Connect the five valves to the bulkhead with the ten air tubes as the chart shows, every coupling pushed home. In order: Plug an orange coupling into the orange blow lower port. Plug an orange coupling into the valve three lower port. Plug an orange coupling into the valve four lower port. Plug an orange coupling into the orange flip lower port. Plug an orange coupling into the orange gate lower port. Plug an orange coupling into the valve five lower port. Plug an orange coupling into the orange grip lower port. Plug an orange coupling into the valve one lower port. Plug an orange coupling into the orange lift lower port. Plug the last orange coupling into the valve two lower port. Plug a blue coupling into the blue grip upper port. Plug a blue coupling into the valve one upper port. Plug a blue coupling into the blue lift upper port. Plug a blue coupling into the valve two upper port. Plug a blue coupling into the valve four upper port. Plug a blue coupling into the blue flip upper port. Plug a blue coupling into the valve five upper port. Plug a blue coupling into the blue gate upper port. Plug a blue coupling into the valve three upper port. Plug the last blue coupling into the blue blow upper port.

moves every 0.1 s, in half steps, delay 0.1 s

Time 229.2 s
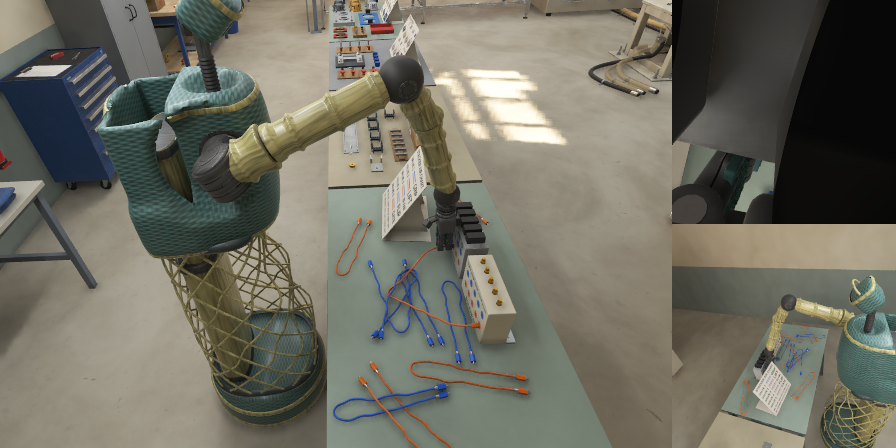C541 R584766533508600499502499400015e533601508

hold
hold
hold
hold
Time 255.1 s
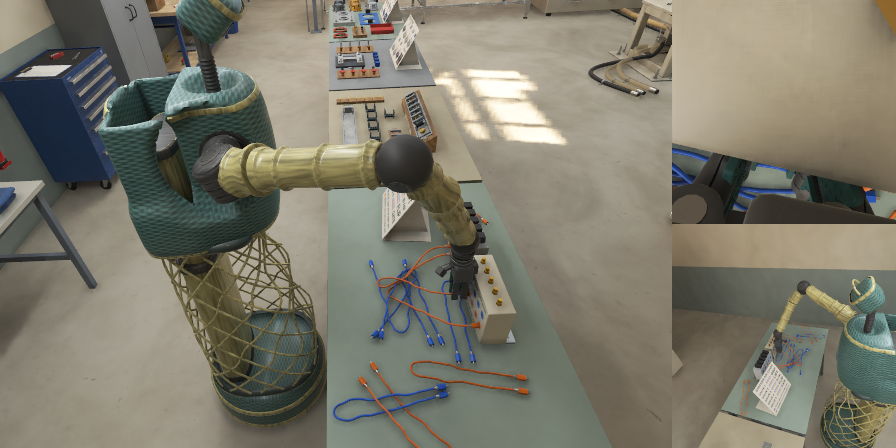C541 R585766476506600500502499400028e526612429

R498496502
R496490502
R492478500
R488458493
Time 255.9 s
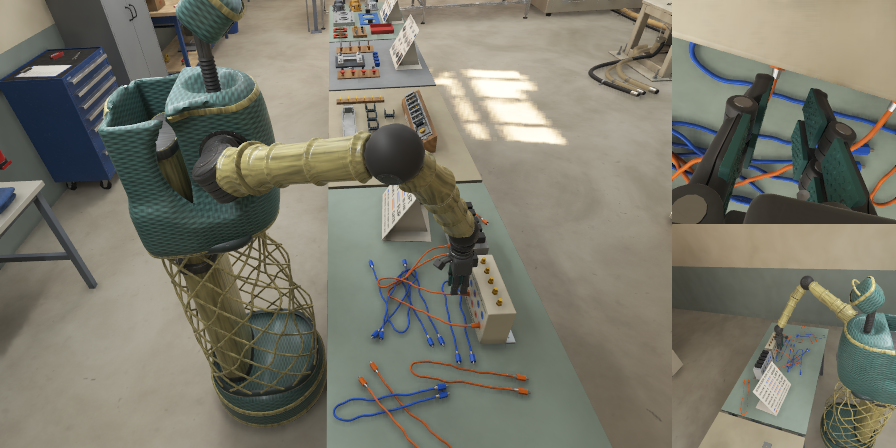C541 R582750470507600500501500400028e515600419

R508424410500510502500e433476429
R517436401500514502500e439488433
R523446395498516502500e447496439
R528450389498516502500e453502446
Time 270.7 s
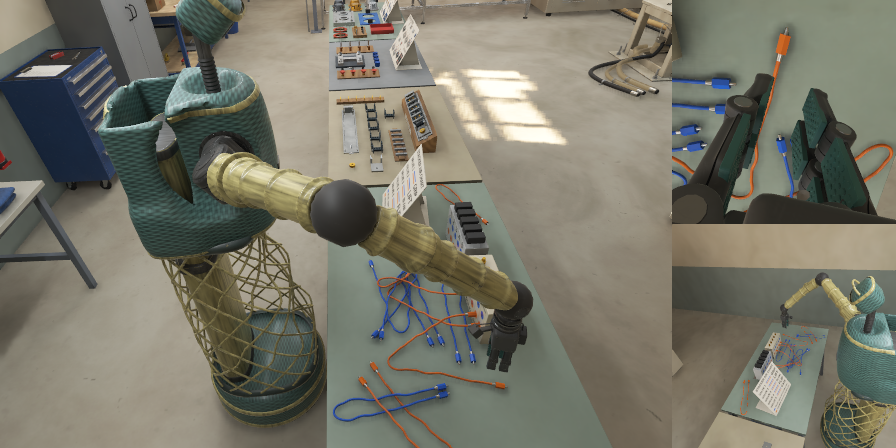C541 R593749401506600498474499403028e499616392

R510592506500494498500
R508586504
R504572502500498498500e525550511
R502556502e518542507
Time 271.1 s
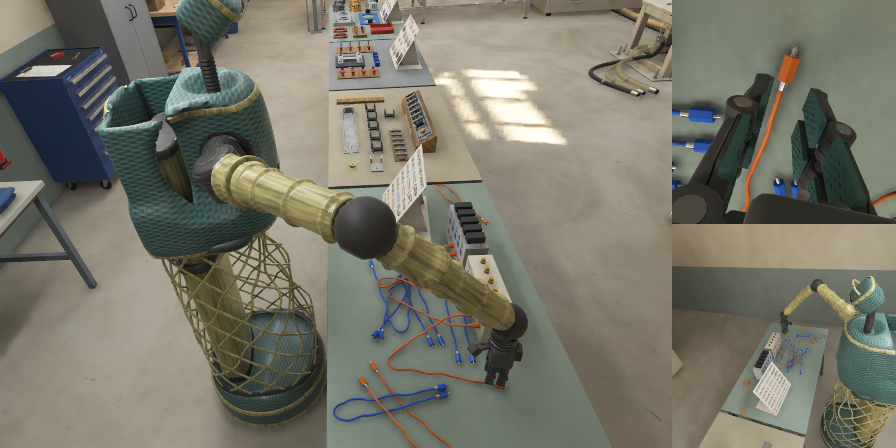C541 R595769402506600498477499403028e507628395

R498536502e512528505
R500518502e504512502
R500506502e500504500
Re498502498
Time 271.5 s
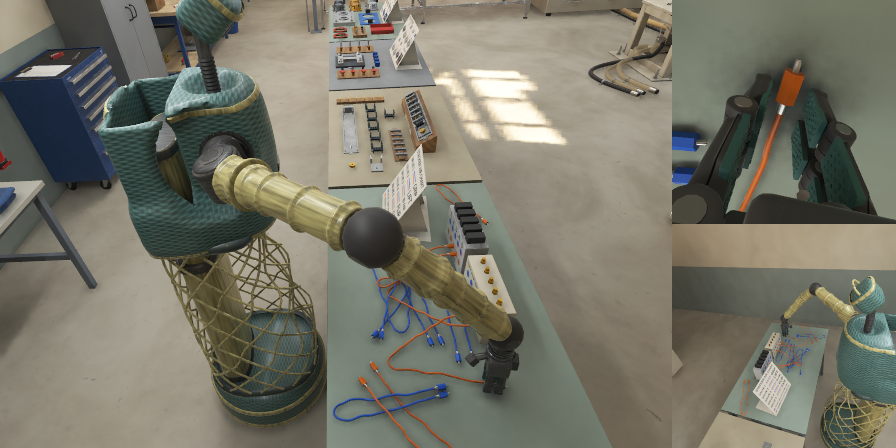C541 R595776402507600498478500402028e508632396

hold
hold
R498502502498500500472
hold
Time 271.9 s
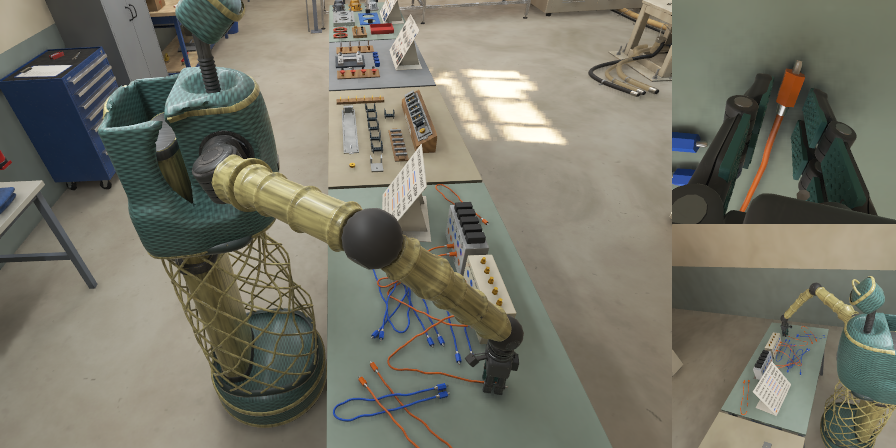C541 R595776402507600498478500402028e508632396

hold
hold
hold
hold
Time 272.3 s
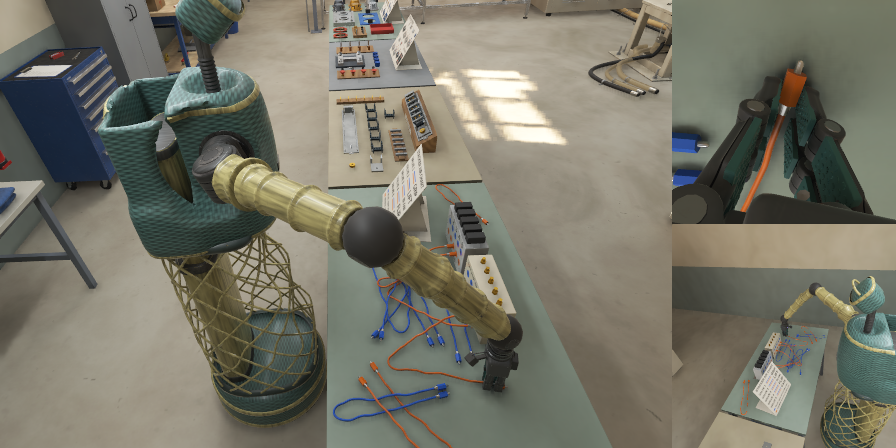C541 R595776403507600498478499402015e509632396

R498494500
R498482504
R495460516
R489438527
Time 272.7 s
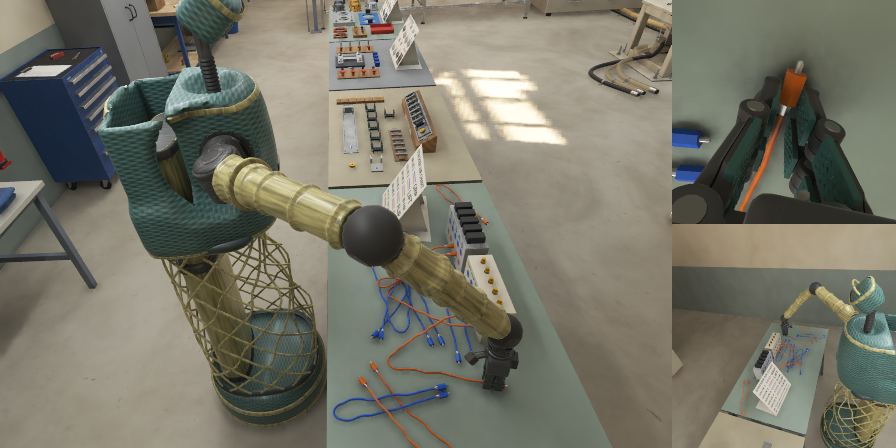C541 R595773404507600498478499402015e507628396

R480418545e478434497
R475402561
R472394571502500502500
R470392575e469412510
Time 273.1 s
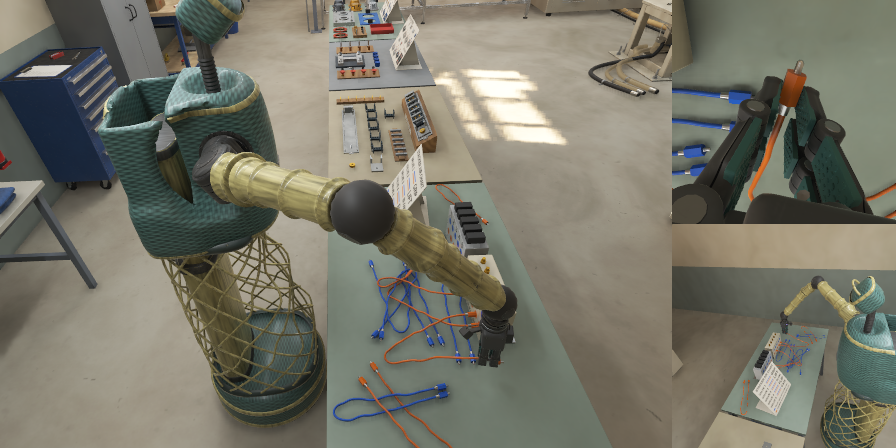C541 R590753415508600498478499402015e502611397

R468392577e467416512
R466390574500498502500e465418512
R463388566500494502500e456422508
R459386560500492502500e448428501
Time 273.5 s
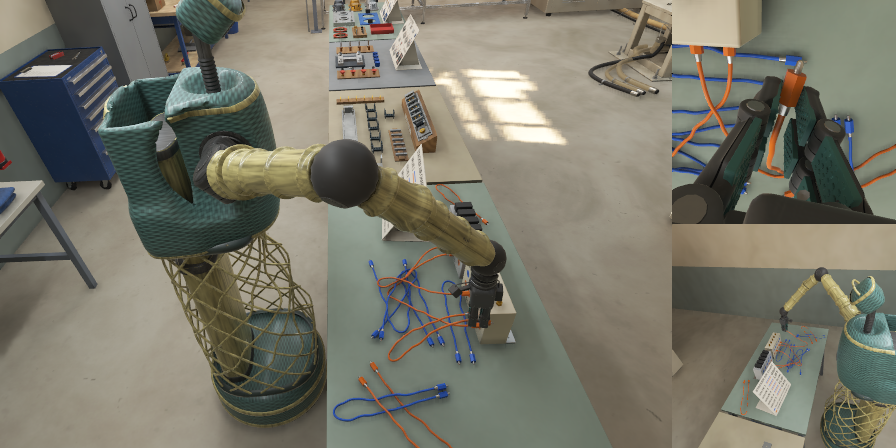C541 R582729430508600498480499402015e493592399

R454386548500488502500e436436491
R452388540502482502500e431444485
R454410542502482502500e442456489
R463438550500484502500e468468502
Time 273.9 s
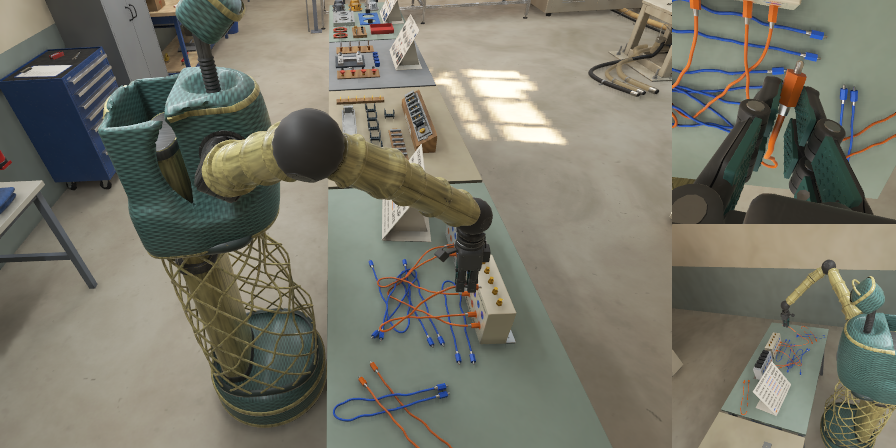C541 R571707439508600499490500400015e480579397

R483482567500488502500e507480522
R498522584500490502500e546492544
R509556595e575504562
R515574601e590512573
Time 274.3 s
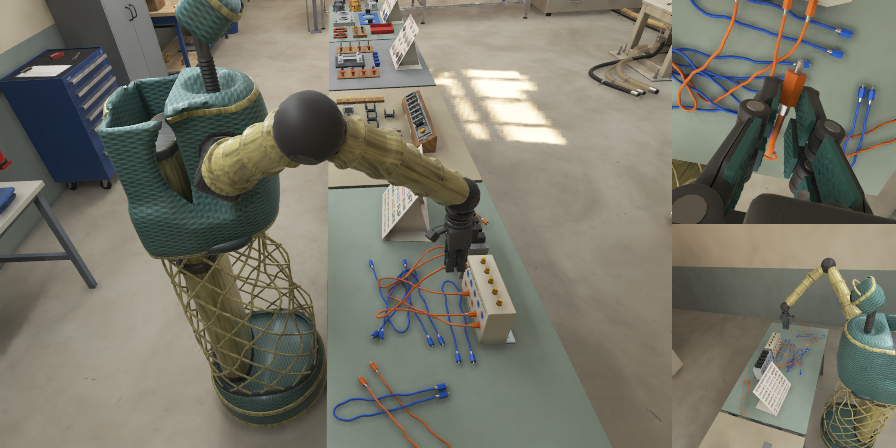C541 R570710456507600498498499400015e488577406

R517582605502498500500e596520581
R517580605502496498500e594526587
R517582605e590532593
R517580605500498498500e585536596
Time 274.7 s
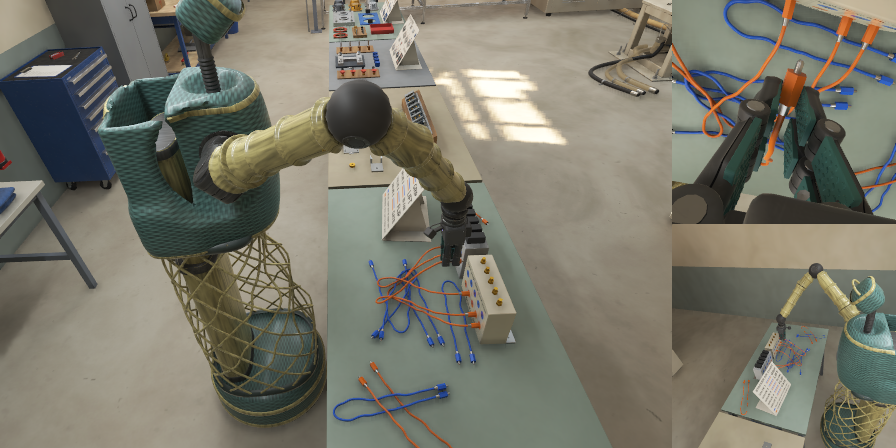C541 R573728478507600499499499400015e508582425

R517582605e581542598
R517580603502498498500
R517582599
R516582589502498498500
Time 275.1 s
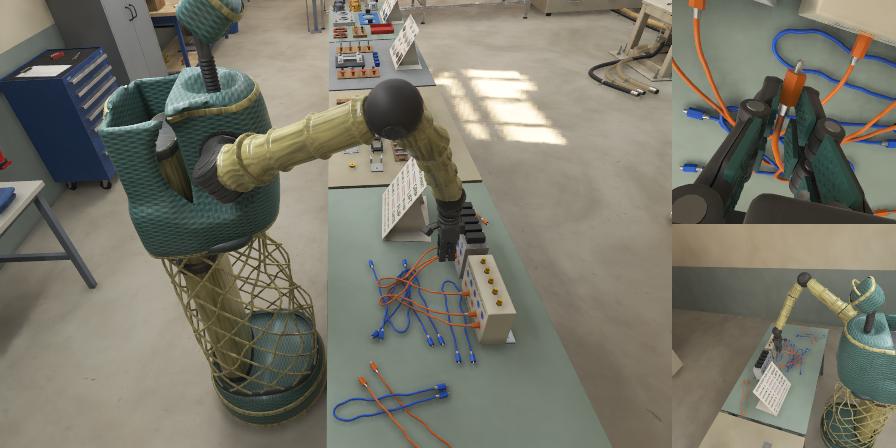C541 R577746500506600499501499400015e525592447

R515580569e550562573
R516574549
R513560525
R508546508
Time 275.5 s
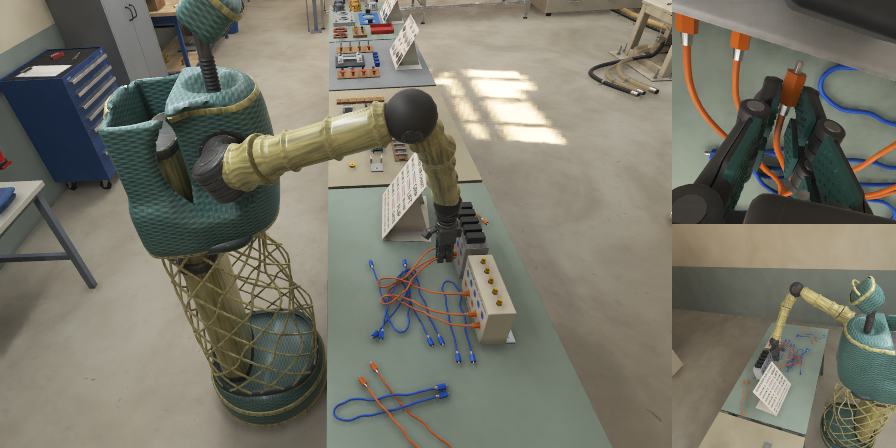C541 R580762511507600499502499400015e534604461

R506526502
R502514500500498500500
hold
hold
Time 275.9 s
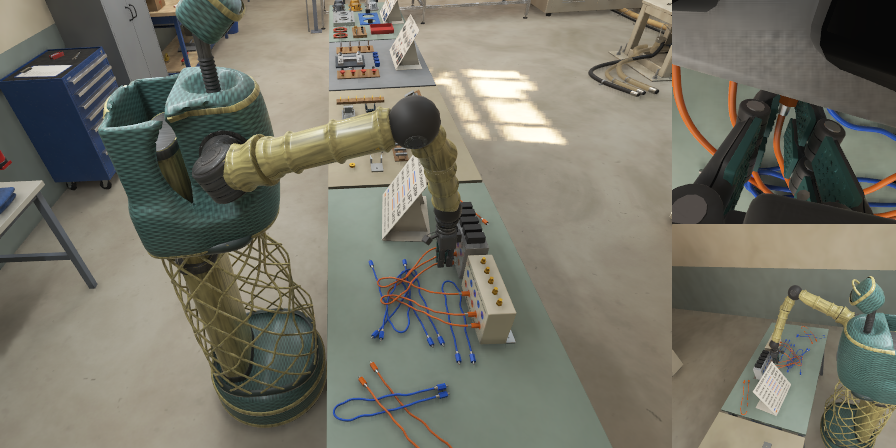C541 R580766512507600500503499400015e536607462

hold
hold
R502500500500502500500
R506500500
R510500502
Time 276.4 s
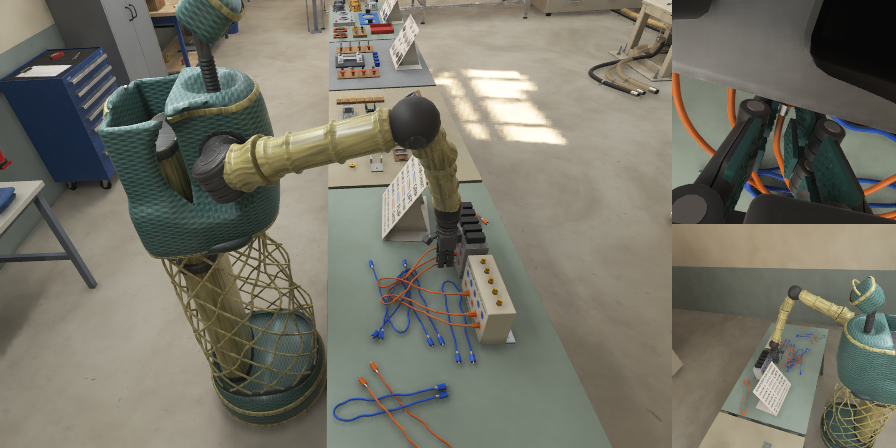C541 R581766512507600500502500400015e536608462

R510498502
R510498500
R510500500
R512502499e502510494
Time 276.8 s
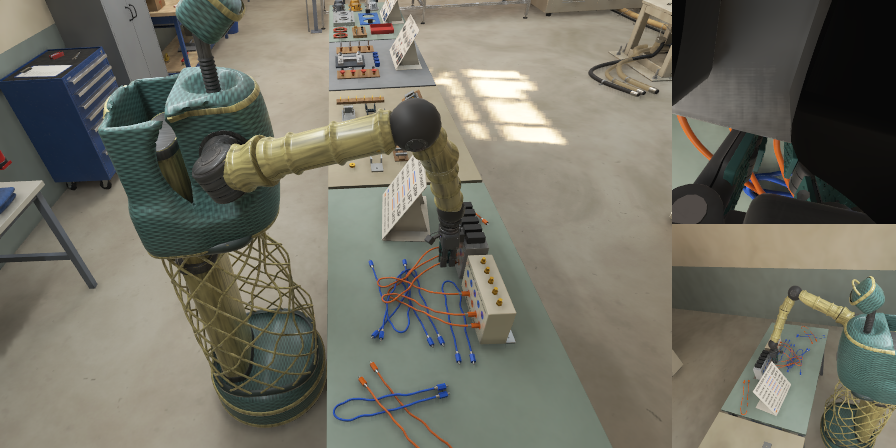C541 R583766512507600500502500400015e536609461

R514500499e502510494
R516500499e502508496
R518502501e502506500
R516502501e502506502
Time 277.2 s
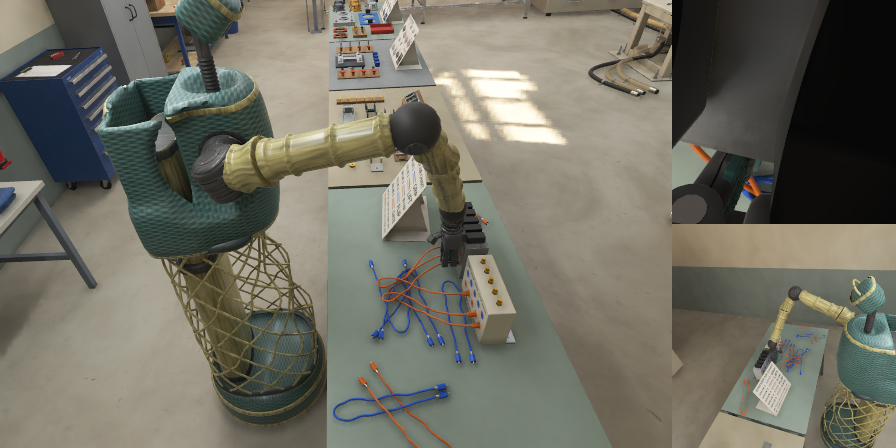C541 R585766512506600500502500400015e536610460

Re500502502
hold
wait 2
R504500500
R498500500
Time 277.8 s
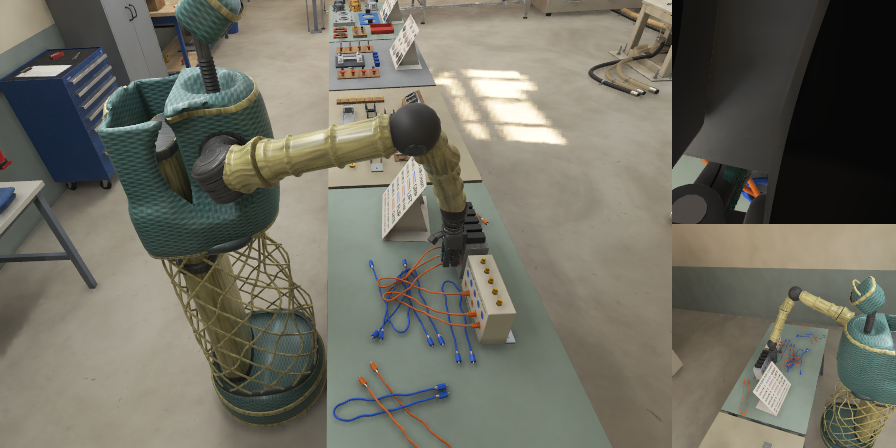C541 R585766512506600500502500400015e536610460

R496500500
hold
hold
R498500500498500508514
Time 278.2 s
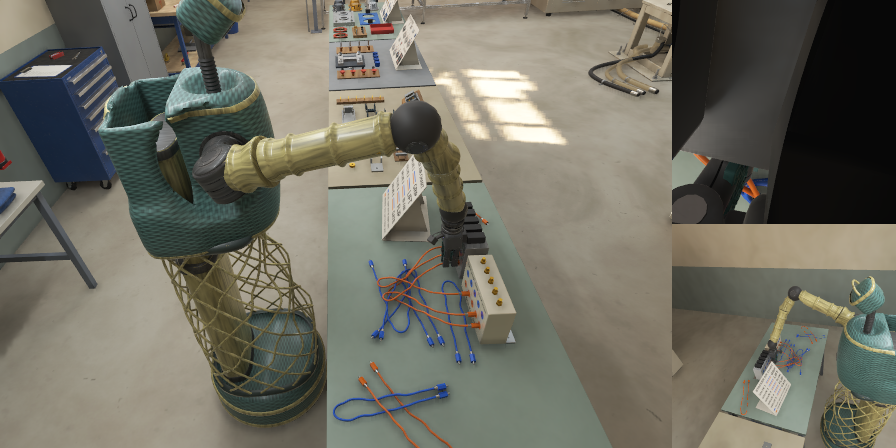C541 R585766512507600500502500400015e536609461

R496498500499500514513
R496494502
R500484506500500506500e499504486
R499466514502498504500e493490482
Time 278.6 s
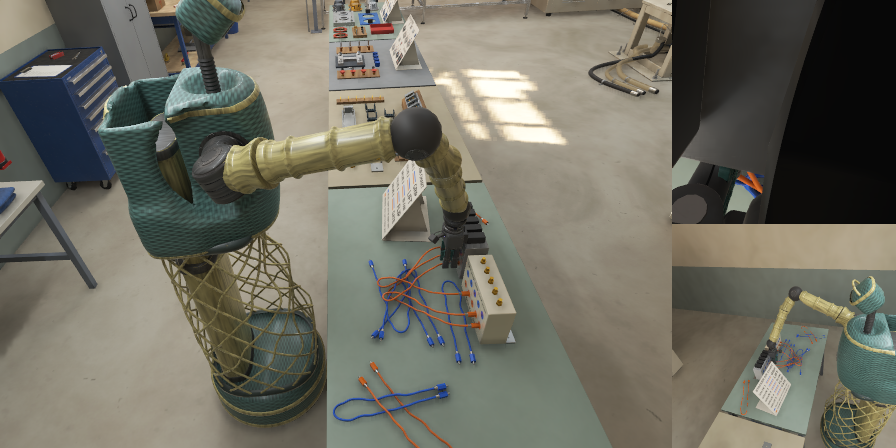C541 R584765512501600499502499400028e536612457

R497446524504494502500e487474479
R488426537508484500500e481464473
R478416547512474503500e476466461
R471410557516464505500e475478447
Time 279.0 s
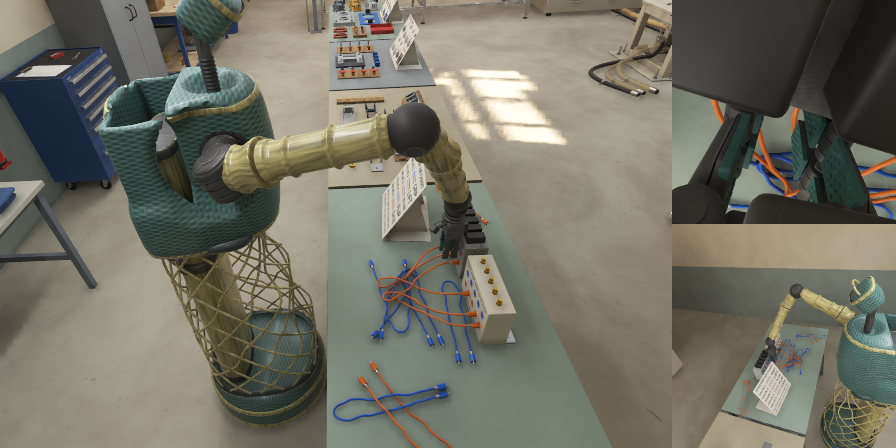C541 R582752518501600504510504401028e532604451

R473410565520456507500e479494443
R486412573520450507500e488512451
R500418578518446509500e501530470
R518422583517442511500
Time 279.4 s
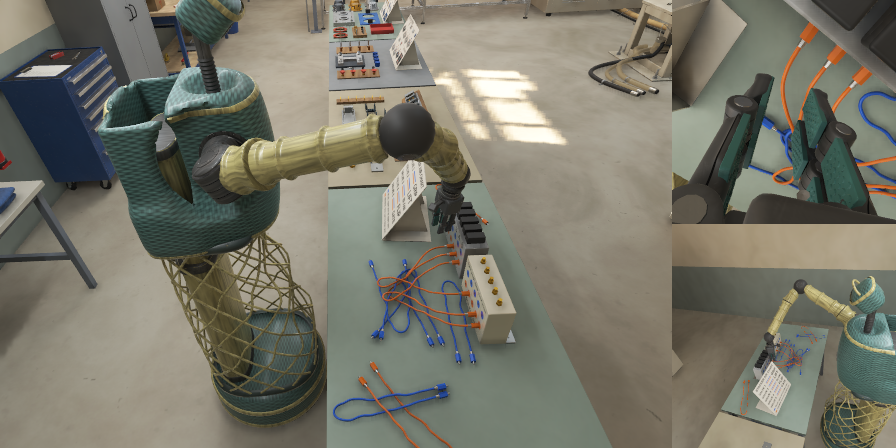C541 R578733532493599515542517411028e529605442

R532426588517440513500
R531432592515440513500
R523438595513442513500e535542568
R511444603511446515500e534540584
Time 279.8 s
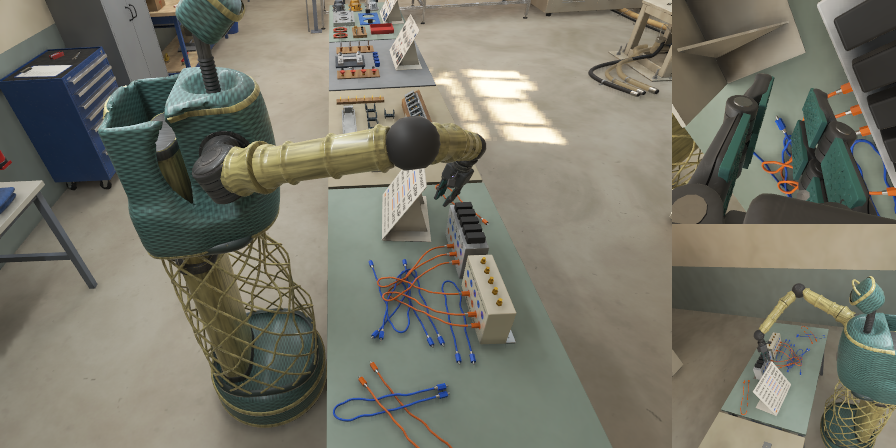C541 R584717551476595519574530440028e535614451

R499450608509450514500e531534598
R488458612507454514500e527530607
R482462611505458514500e521528609
R481468599503464512500
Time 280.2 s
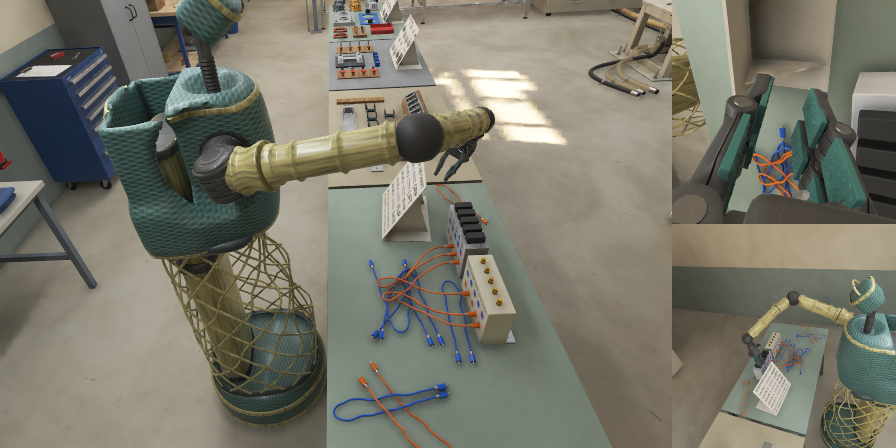C541 R583707574460591513586542471028e541620474

R484474583504470510500
R487480559502478508500
R492488538502486506500
R497494516
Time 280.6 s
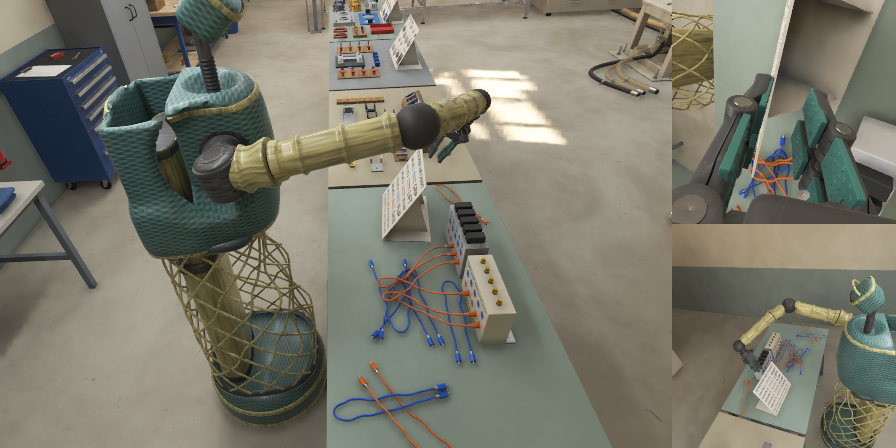C541 R580701589452587505587549490028e542623489

R498498504500498500500
hold
hold
R494510502
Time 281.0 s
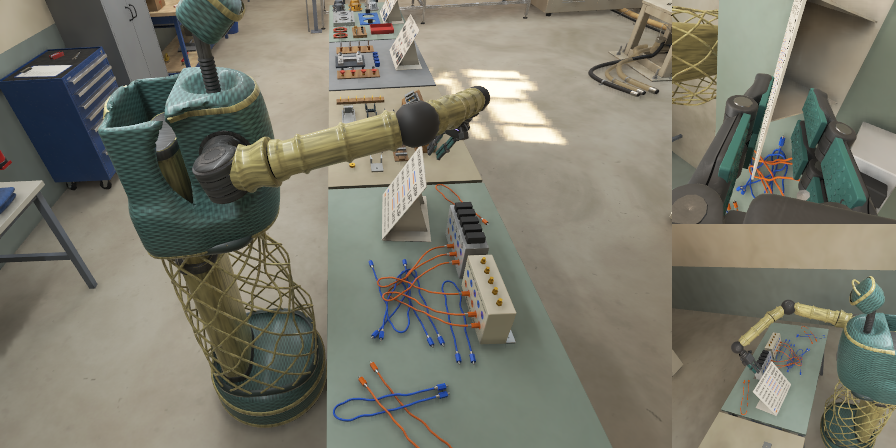C541 R579701591451587505587549491028e542623490

R488520501
R480534501e504520490
R476542503e504522490
R472548503
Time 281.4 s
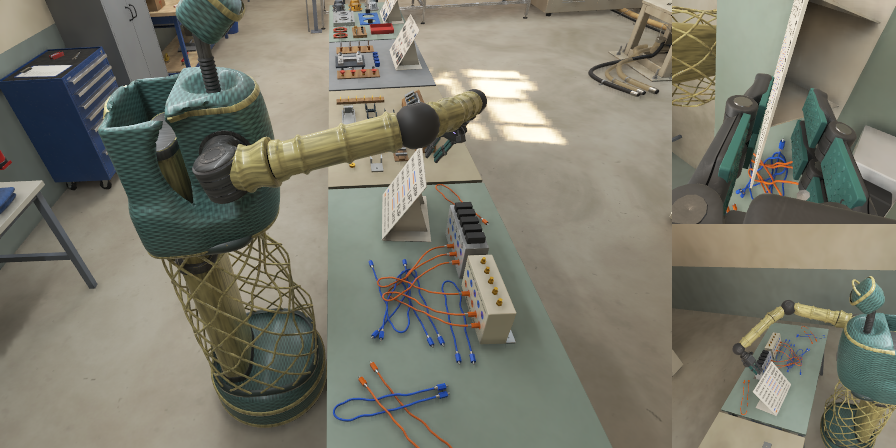C541 R576707591451587505587549491028e543626489

R472546505
R478534503
R486522501
R492512500
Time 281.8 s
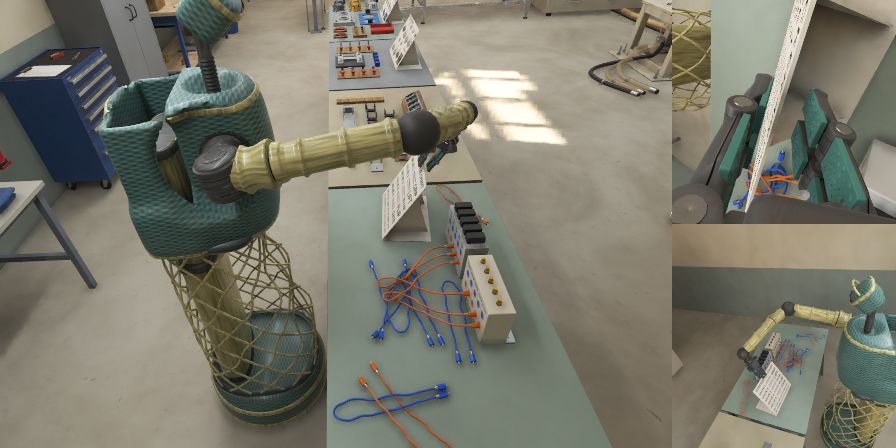C541 R571715591451587505587549491028e543628488

hold
hold
hold
R500500500500500500472
hold
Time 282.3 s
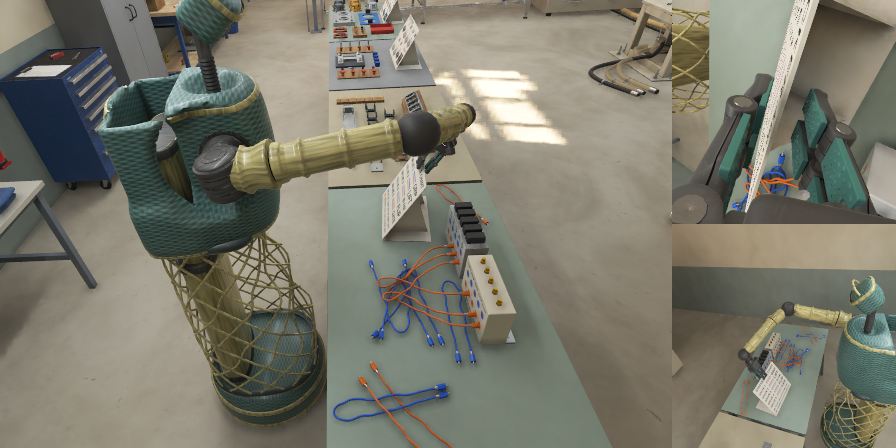C541 R571716591451587505587549491027e543628488

hold
hold
R500500502
hold
hold
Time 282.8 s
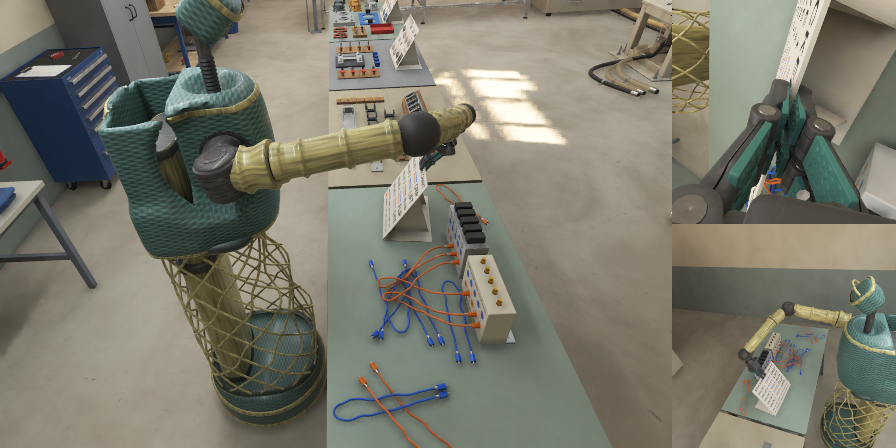C541 R571716591451587505587549491003e543628488

hold
R494500500
R488500501
R480498503
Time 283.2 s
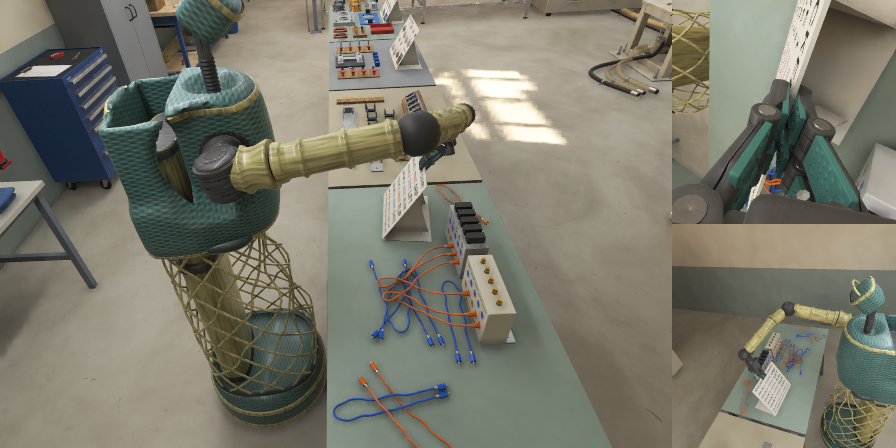C541 R570716592451587505587549491003e543628488

R470498505
R460498504e500496490
R456498504
R454500506500500502500
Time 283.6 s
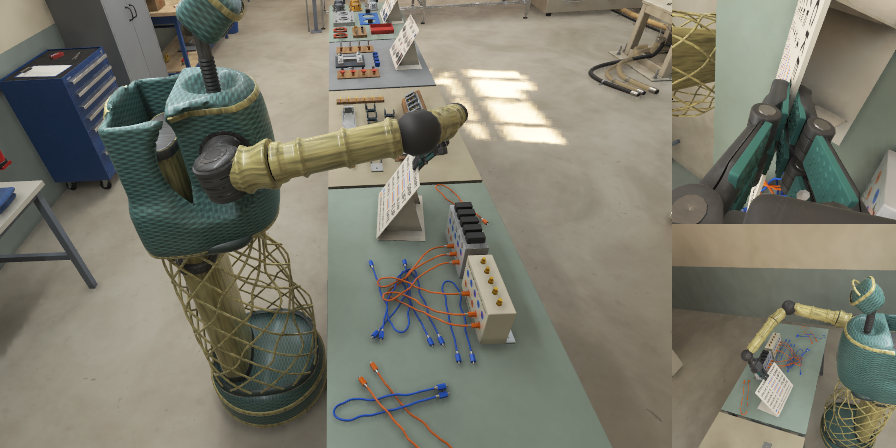C541 R562716592451587505587549491003e543626485

R452498508
R452498508
R454498506
R460498504e498494492
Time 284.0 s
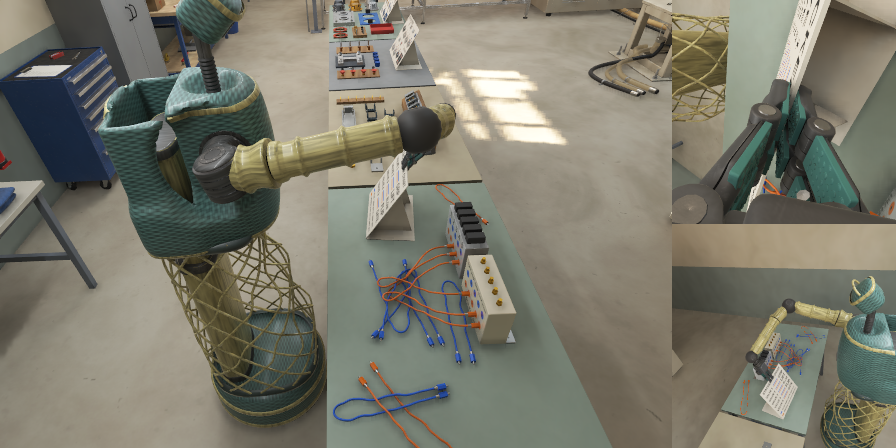C541 R551716594451587505587549491003e542623484

R466498502e500500494
R478500503
R486500503
hold
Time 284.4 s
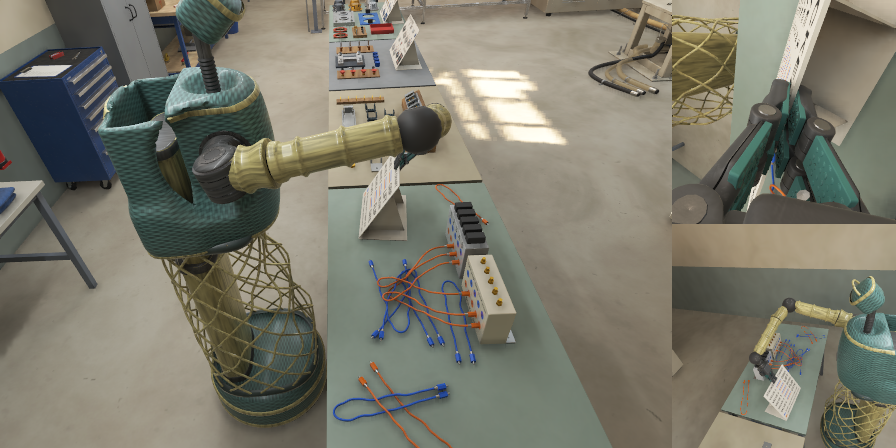C541 R546716594451587505586550491003e542623483

R496500500
hold
hold
hold
hold
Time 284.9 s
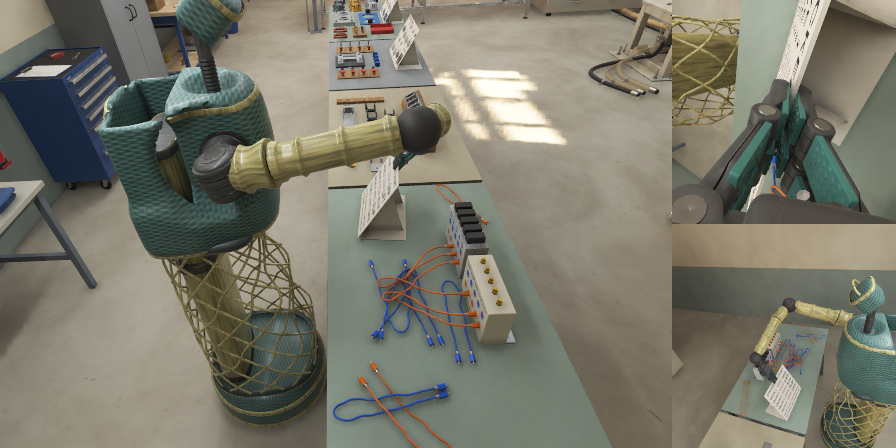C541 R546716594451587505586550491003e542623483

R500498500500500500522
hold
hold
hold
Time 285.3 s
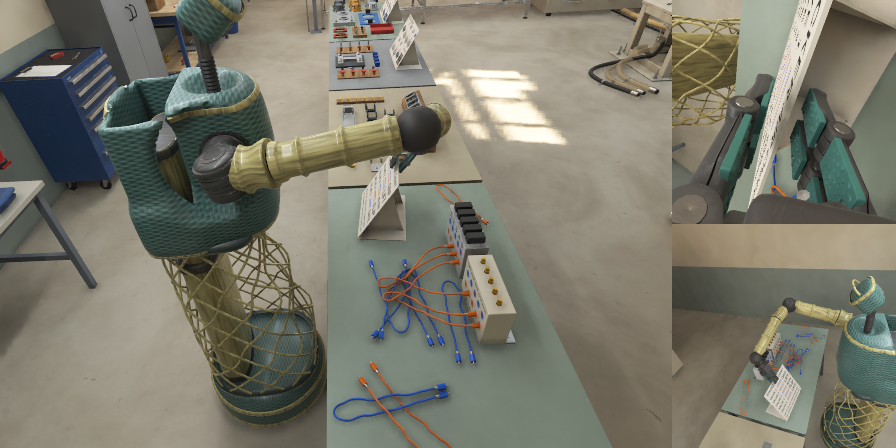C541 R546716594451587505586550491028e542623483

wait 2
R502496500
R504490500
R512478501
R520466499
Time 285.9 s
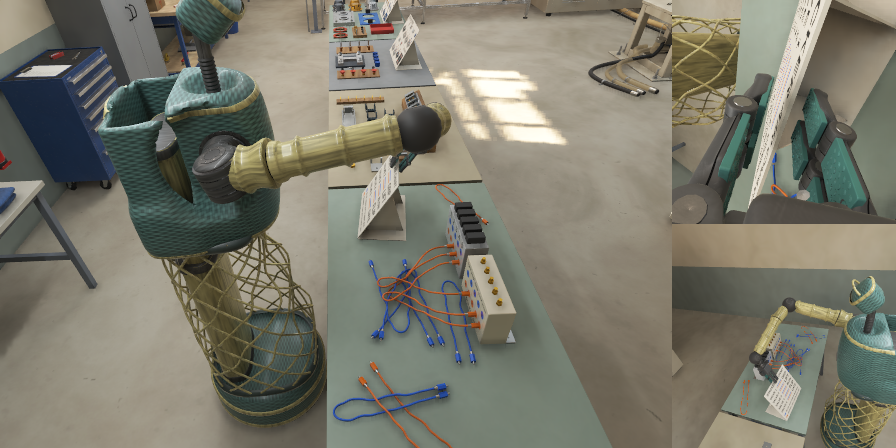C541 R546715594451587505586550491028e542621483

R524454497498500494500
R524446497499500486500
R522444499497498472500e480432497
R516446499496498460500e472414501
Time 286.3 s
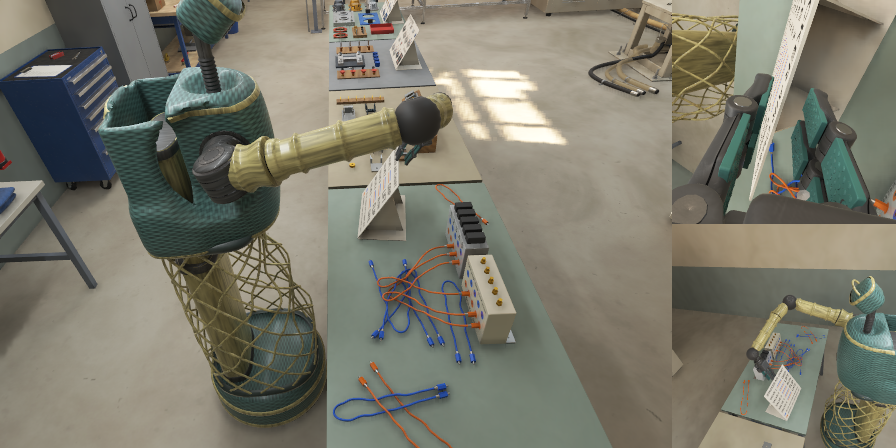C541 R552705593457590505590543491028e539611482

R510452500494500452500e462398506
R506460500494502452500e457398514
R502472500496500460500e461416516
R502480502497500472500e469440514
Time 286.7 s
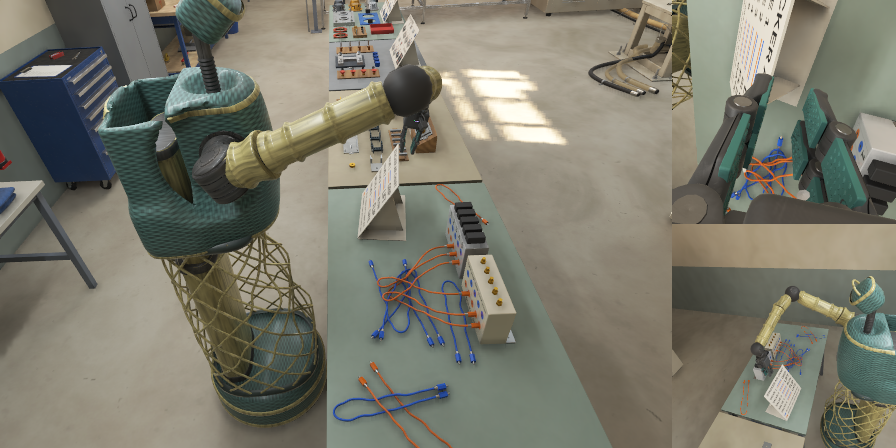C541 R554695593490599501599510490028e531591485

R502490500499500484500e484468509
hold
hold
hold
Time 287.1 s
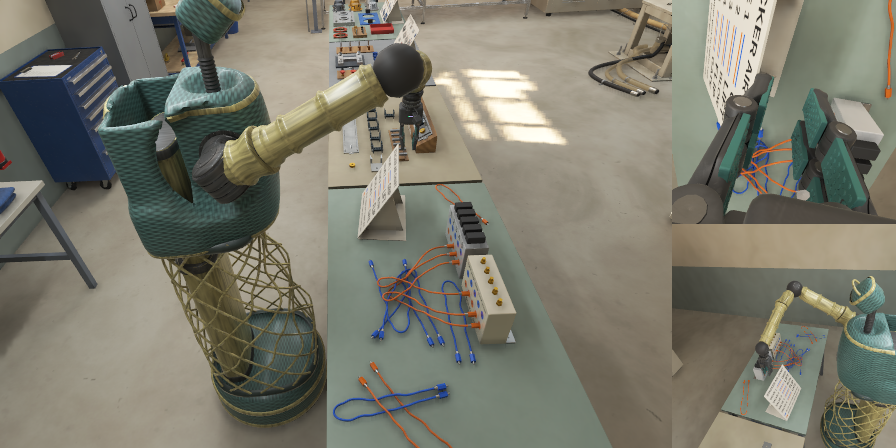C541 R554694593500600500600500490028e529587486

hold
R506502500500508500500
R514504499500518500500
R528508495500530500500
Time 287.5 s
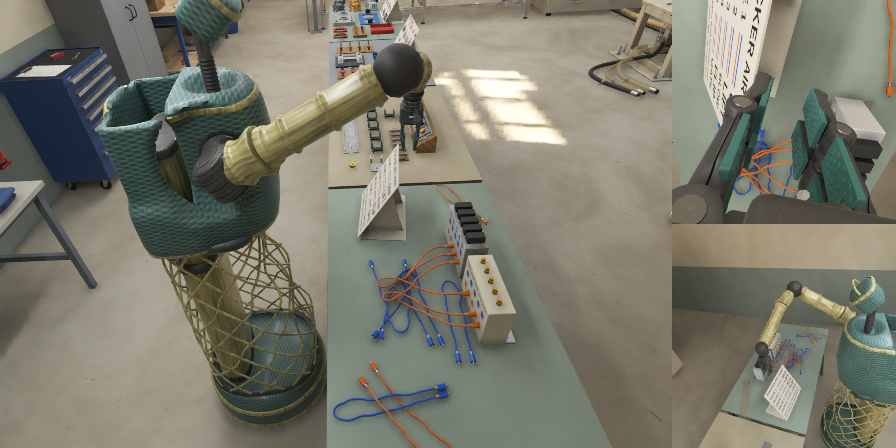C541 R556694593500600501599500484028e528587486

R540510494500544500500e500502510
R552514493500558498500e499502514
R560518493502566498500e499500518
R564518493502570498500e501500522
